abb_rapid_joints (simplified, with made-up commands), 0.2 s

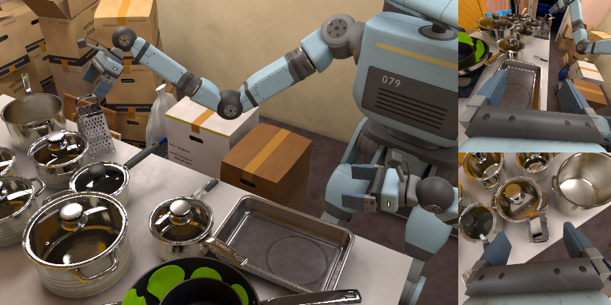R joints 48 34 36 74 13 -90 153, 625 -824 246, 66 -23 -72, -32 -95 1, 94. L joints 44 30 -44 115 -100 44 -19, 550 24 250, 25 -95 -21, -97 -25 0, 94. Torso joints 359. Camera 1316 275 947, -61 -49 -62, -62 78 0
T_ROB_R: MoveAbsJ [47.6,33.7,35.7,73.7,13.5,-90.1,153.5], v10, fine, tool0;
T_ROB_R: g_MoveTo 94.0;
T_ROB_L: MoveAbsJ [44.0,30.4,-43.8,115.3,-99.7,44.1,-19.4], v10, fine, tool0;
T_ROB_L: g_MoveTo 94.0;
Set_torso [358.8];

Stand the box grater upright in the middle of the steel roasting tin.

T_ROB_R: MoveAbsJ [48.2,34.0,35.4,71.8,13.1,-89.9,153.6], v50, fine, tool0;
T_ROB_L: MoveAbsJ [44.0,30.5,-43.8,115.4,-99.6,44.1,-19.4], v10, fine, tool0;
